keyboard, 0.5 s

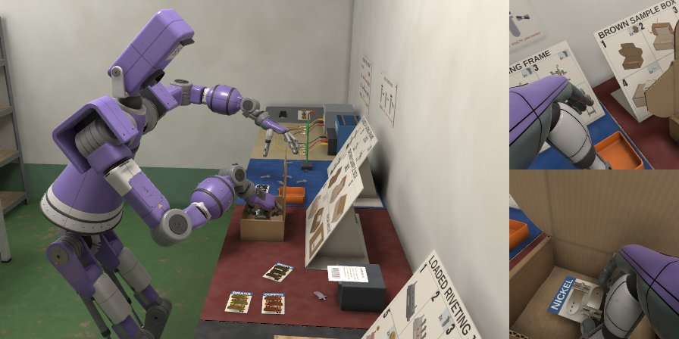R 32 723 1594, -1 91 42, 99 5 -9, 33, tips 16 13 111, 16 78 109, 6 45 62, -10 43 56. L 98 574 1855, 10 95 -29, -96 17 24, 96, tips 15 12 123, 21 -106 124, 4 -106 125, -13 -107 122. Base. Camera 1586, 0 33 94, 100 0 0

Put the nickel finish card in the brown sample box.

R> d2 f33 x15
